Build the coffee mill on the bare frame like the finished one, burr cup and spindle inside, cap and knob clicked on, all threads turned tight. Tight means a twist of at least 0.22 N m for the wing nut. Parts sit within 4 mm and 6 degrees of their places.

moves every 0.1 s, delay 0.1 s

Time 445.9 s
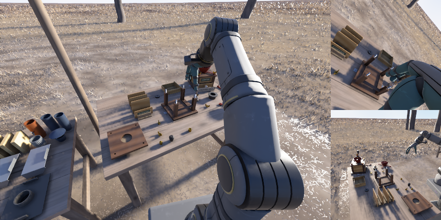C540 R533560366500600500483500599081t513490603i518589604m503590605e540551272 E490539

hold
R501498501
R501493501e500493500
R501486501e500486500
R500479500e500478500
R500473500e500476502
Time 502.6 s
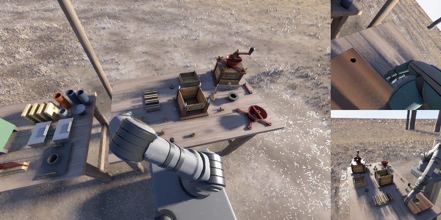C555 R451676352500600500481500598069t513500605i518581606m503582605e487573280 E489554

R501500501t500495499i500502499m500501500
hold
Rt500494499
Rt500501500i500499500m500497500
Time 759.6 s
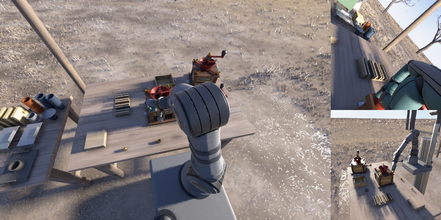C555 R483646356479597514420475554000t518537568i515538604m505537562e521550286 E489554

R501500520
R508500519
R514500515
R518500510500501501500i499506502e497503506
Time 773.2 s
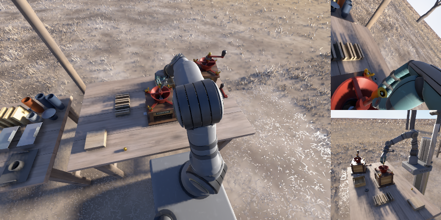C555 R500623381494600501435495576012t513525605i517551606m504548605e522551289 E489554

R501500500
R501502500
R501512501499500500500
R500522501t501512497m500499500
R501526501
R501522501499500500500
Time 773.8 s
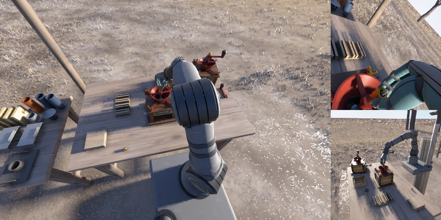C555 R500628381494600500435496576012t513525605i517551606m504548605e521551291 E489554

R501513500
hold
hold
R501500500
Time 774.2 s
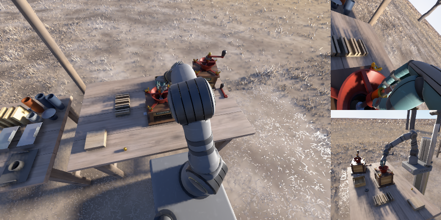C555 R500632381494600499435497576012t513525605i517551606m504548605e520553293 E489554

hold
Rt501509497i500492497
Rt500503499i500497499m500499500
R501500501500501500500t500499500i500501500m500501500
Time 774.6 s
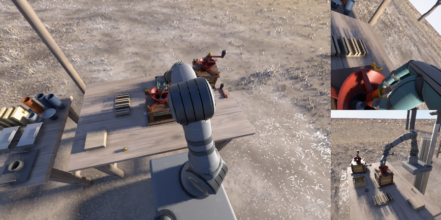C555 R500632381494600499435497576012t512525605i518551606m504548605e520553293 E489554

Rt500499500i500502500m500502500
R500497501500500500500t500498500i500502500m500503500
R500487500t500498500i500502500m500503500
R500474500t500495500i500506500m500507500
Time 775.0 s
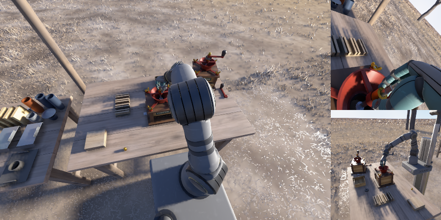C555 R500632381494600499435497576017t512523605i518553606m504550605e520553293 E489554

R501464500t501491500i500510500m500512500
R501460500t501487500i500514500m500516500
R501460500t500484500i500516500m500518500
R501464501t500490500
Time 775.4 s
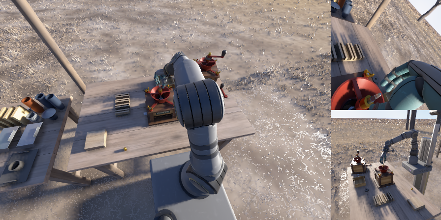C555 R500620381494600499435497576039t513513605i518565606m503564606e523551289 E489554

R500475501i500507499
hold
hold
R501500500
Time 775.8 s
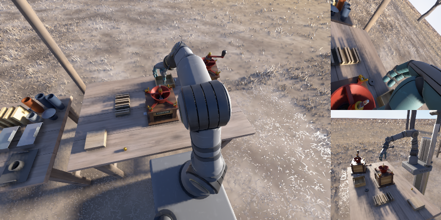C555 R500612381494600499435497576057t513505605i518574605m503574605e525549287 E489554

R501500500
B501500500
B507497500
B519492500
B532487500
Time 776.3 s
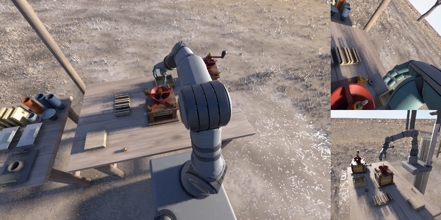C555 R500611381494600500435497576057t513505605i518574605m503574605e525549288 E489554

B544483500
B552480500
B557478500
B558477500
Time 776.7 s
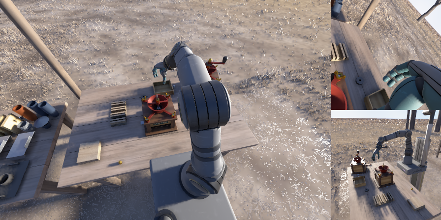C555 R500612381494600499435497576057t513505605i518574605m503574605e524549284 E489554

B556478500
B550480500
B541484500
B530488500
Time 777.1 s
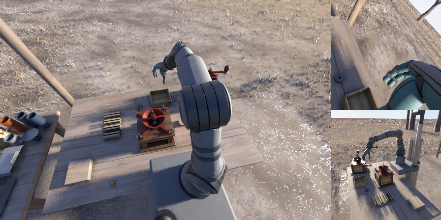C555 R500612381494600499435497576057t513505605i518574605m503574605e525549286 E489554

B516494500
hold
hold
hold
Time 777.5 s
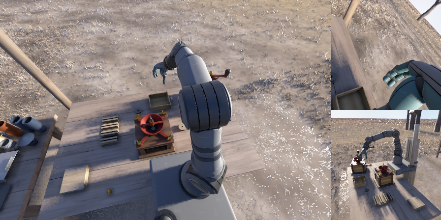C555 R500611381494600499435497576057t513505605i518574605m503574605e525549287 E489554

hold
hold
hold
hold
R487506500500505500500
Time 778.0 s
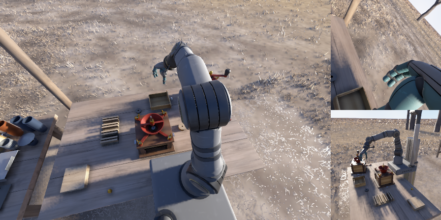C555 R500612381494600499435497576057t513505605i518574605m503574605e525549287 E489554

R473513500500511499500
R461522500500517499500
R457528500500519499500
R456534500500520499500
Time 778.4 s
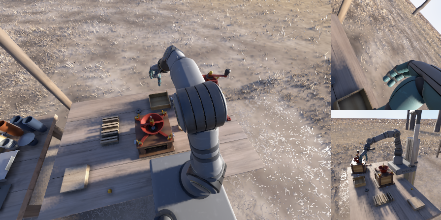C555 R491617381495600500446498584057t513505605i518574605m503574605e519551286 E489554

R457538500500521499500
R460541500500521499500e449526495
R463543500501521499500
R467545500501521499500
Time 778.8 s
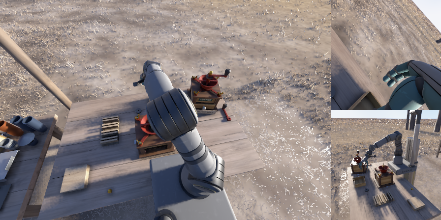C555 R476630381497600500469499595057t513505605i518574605m503574605e502559285 E489554

R469547500500521499500
R474550501500521499500
R477552501500521499500
R481553500500522500500
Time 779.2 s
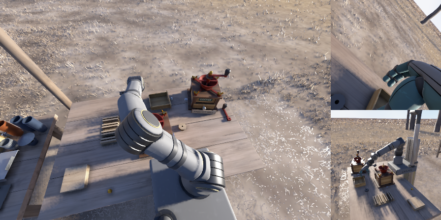C555 R466645381498600501491499600057t513505605i518574605m503574605e489571284 E489554

R485554500500522500500
R490555500499521500500
R494554501499520499500
R498547500499516500500
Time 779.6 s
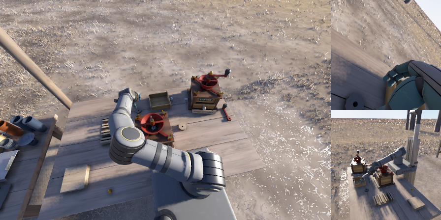C555 R460664381499600501517500599057t513505605i518574605m503574605e478592283 E489554

R499536500500511500500
R500521500500506500500
hold
hold
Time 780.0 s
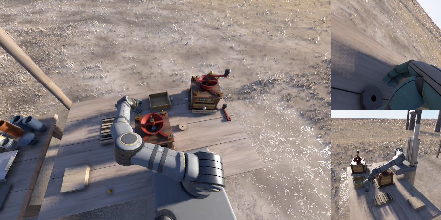C555 R459678381500600500532500595057t513505605i518574605m503574605e476604285 E489554

hold
R501508500500500501500i500498501m500498500e499508500
R501516499t500503500i500496501
R501516499t501518498i500486499m500493499
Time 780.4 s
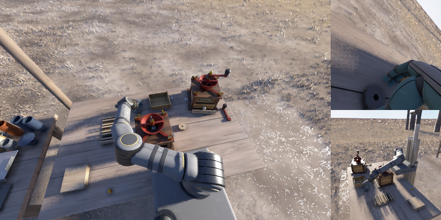C555 R459681381500600500533500594056t513505605i518573606m503573605e476606285 E489554

Rt500501500i500499500m500499500
Rt501515498i500492499m500495499
Rt500492500i500507500m500503500
Ri500507500
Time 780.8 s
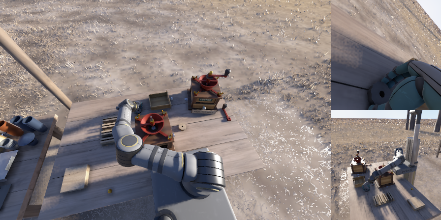C555 R459684381500600500533500594040t513515604i518566605m504569605e476609286 E489554

Rt499489500i500509500
Rt499504500i500496500m500495500
Rt500505500i500496500m500495500
Rm500495500
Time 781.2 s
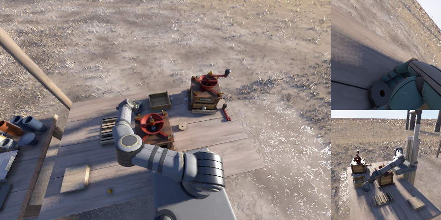C555 R459684381500600500533500594049t512509605i518571606m504570605e476609285 E489554

Rt500505500i500496500m500495500
Ri500495500
Rt500504500i500495500m500495500
Rt500499500i500495500m500501500
